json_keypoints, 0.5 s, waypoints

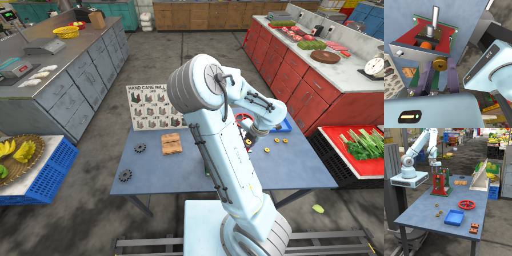R 384 -81 249, 0 0 -100, -87 -49 0, 27. Base. Head 0 49. Camera 18 185 779, 65 0 -76, 0 -100 0
{"arm": {"points": [383.2, -80.3, 368.7, 404.3, -69.1, 248.7, 363.2, -92.2, 248.6]}, "base": [0.0, 0.0, 0.000], "head": [-0.002, 0.860]}

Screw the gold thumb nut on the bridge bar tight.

{"arm": {"points": [382.0, -77.7, 368.7, 410.8, -69.0, 248.5, 352.4, -87.5, 248.8]}}
